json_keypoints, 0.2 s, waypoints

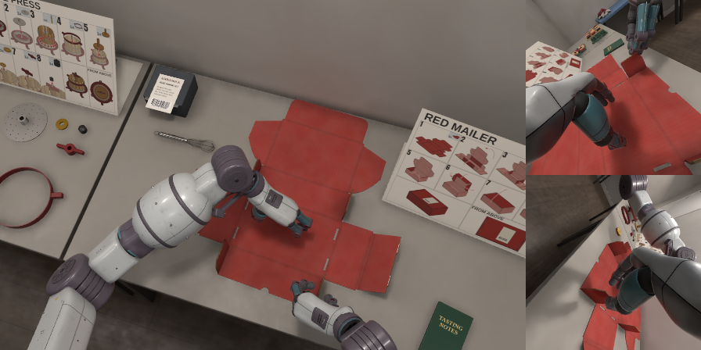R 561 -134 904, 53 3 -85, 0 100 3, 27, tips 22 35 153, 30 82 155, 6 82 154. L 706 19 870, -1 0 -100, 0 100 0, 84, tips 22 -6 154, 29 -110 155, 6 -111 154. Base. Camera 325 -127 2194, 35 16 -92, 35 -94 -3
{"right": {"points": [498.1, -137.3, 1005.8, 561.4, -157.7, 903.2, 561.2, -110.7, 904.4], "thumb": [21.8, 34.7, 153.3], "index": [29.8, 82.1, 154.8], "middle": [5.8, 82.2, 154.3]}, "left": {"points": [707.2, 19.2, 990.2, 705.8, 70.7, 870.1, 706.3, -33.0, 870.3], "thumb": [21.5, -6.4, 153.8], "index": [29.4, -110.0, 155.0], "middle": [5.5, -111.1, 154.4]}, "base": [0.0, 0.0, 0.000]}

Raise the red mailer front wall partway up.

{"right": {"points": [493.5, -135.4, 1000.0, 560.0, -153.5, 899.8, 559.8, -113.8, 900.4], "thumb": [21.8, 37.7, 153.3], "index": [29.8, 76.1, 154.8], "middle": [5.8, 77.2, 154.3]}, "left": {"points": [706.6, 19.3, 967.2, 705.8, 72.1, 847.0, 706.4, -34.5, 847.4], "thumb": [21.7, -4.2, 153.7], "index": [29.3, -111.1, 155.0], "middle": [5.5, -111.8, 154.4]}, "base": [-0.1, 0.0, 0.000]}
